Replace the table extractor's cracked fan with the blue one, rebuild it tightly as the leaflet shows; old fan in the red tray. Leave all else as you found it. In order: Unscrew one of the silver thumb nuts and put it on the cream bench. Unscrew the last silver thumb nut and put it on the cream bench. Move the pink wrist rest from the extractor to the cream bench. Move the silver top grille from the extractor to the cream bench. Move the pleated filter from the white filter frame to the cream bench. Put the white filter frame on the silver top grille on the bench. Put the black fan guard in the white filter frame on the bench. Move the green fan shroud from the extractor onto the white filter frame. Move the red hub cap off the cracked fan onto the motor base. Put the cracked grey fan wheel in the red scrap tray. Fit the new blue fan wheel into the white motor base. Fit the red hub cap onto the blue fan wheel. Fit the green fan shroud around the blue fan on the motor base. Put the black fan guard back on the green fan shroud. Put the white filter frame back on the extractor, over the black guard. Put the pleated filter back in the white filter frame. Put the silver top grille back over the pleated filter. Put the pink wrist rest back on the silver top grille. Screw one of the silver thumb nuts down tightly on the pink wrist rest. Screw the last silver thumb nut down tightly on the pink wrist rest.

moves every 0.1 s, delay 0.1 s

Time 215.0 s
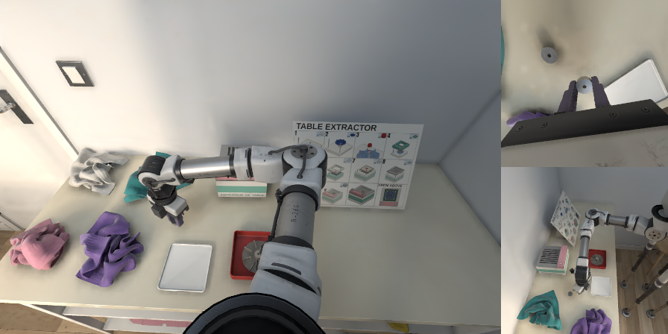C545 R443656350500600501586500449027e531583335 E502546

R546474524500496500500
R546476525500496499500
R546476525500495499500
R547476525500495499500
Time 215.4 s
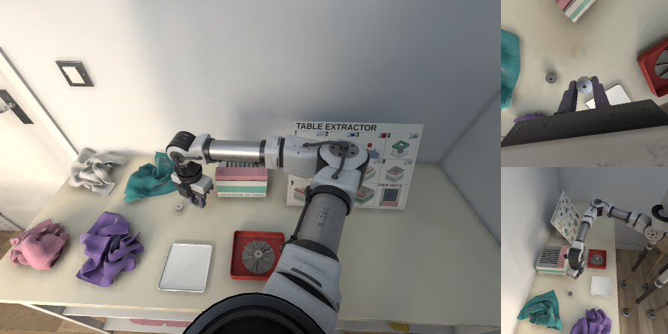C545 R461644360500600501589500455027e546575328 E502546

R547476525500496500500
R547476526500496500500
R547476526500495500500
R547476525500495500500e518493484
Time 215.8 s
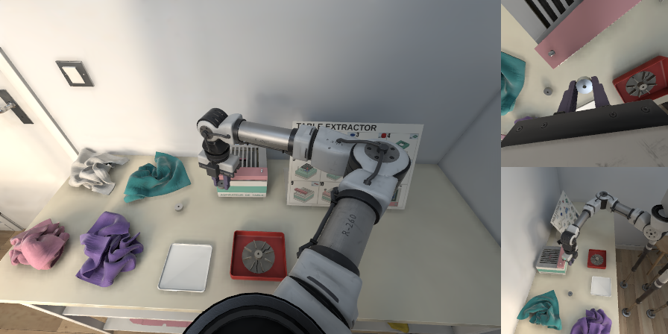C545 R481634370500600500592500461027e557570321 E502546

R547477525500495499500
R547479525500496499500
R545482524500497500500
R535490519501498500500
